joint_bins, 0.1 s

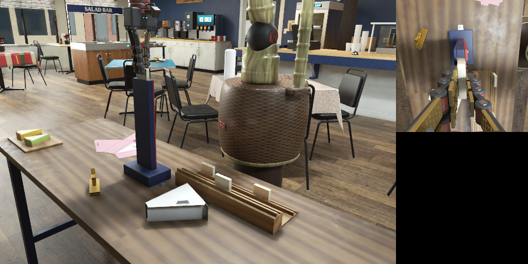R joints -17 12 19 93 0 55 82, 573 166 387, -1 0 -100, -91 -42 0, 11. Torso joints 291. Base. Camera 760 1163 511, -34 -88 -32, -94 35 1

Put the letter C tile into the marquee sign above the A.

128 128 128 128 128 127 128 0 128 128 128 128
